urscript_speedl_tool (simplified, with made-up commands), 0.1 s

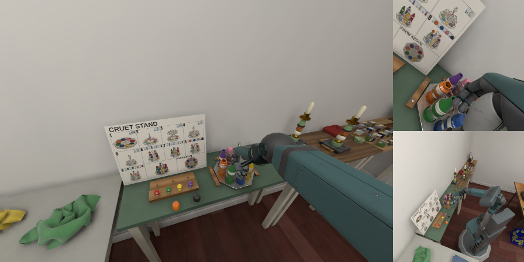R 171 412 349, 3 100 1, -10 -1 99, 39, tips 15 20 125, 24 74 125, 6 74 125. Base. Camera 571, 0 55 83, 100 0 0

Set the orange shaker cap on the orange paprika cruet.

speedl(in_tool([0.158, -0.028, 0.029, -0.02, -0.22, -0.62]), a=5)
rq_move(148)
set_thumb([0.000, 0.000, 0.000])
set_index([0.000, 0.000, 0.000])
set_middle([0.000, 0.000, 0.000])
set_base([0.000, 0.000, 0.00])
